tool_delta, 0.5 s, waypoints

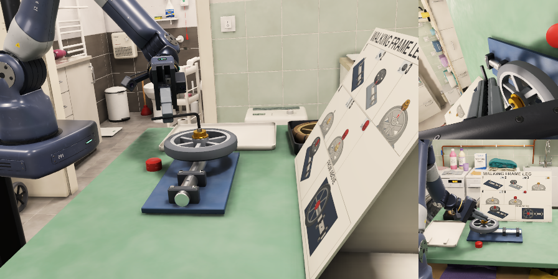R -97 193 790, 10 50 -86, -7 87 49, 4. Base. Camera 1170, -2 30 95, 100 7 0

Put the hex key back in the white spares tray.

R502493496500501500496 B500501500
